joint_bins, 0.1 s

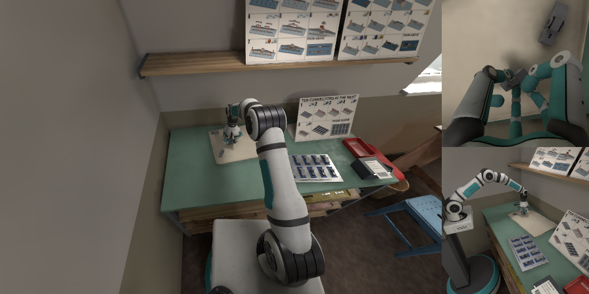R joints -11 53 73 0 54 -22, 705 127 44, 0 0 -100, 84 54 0, 17, tips 0 -20 147, 25 -8 108, 8 13 146, -7 13 145, -25 -9 108. Torso joints 652. Base. Camera 21 189 794, 64 1 -77, 1 -100 0

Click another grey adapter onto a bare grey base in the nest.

132 121 137 128 126 135 4 128 128 128 128 128 128 128 128 128 128 128 128 128 128 128 128 128 128 128
